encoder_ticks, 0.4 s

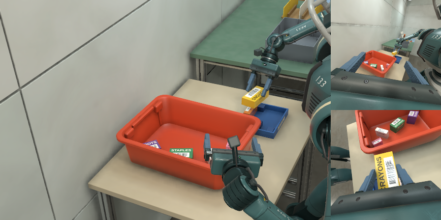R joints 47 100 -73 111 -43 46 -86, 350 -364 173, 27 63 -73, 93 -36 3, 57. L joints -2 51 43 113 -42 87 -54, 329 323 434, 27 -96 -7, -95 -26 -16, 110. Torso joints 376. Base. Camera 153 1324 1193, 27 -79 -54, -96 -28 -7
2585,3184,1212,3315,1554,2576,1067,57,2020,2624,2537,3336,1573,3038,1436,110,376,0,0,2048

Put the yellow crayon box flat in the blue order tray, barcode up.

2589,3196,1052,3244,1644,2613,777,44,2019,2623,2537,3336,1573,3038,1435,110,377,0,0,2048
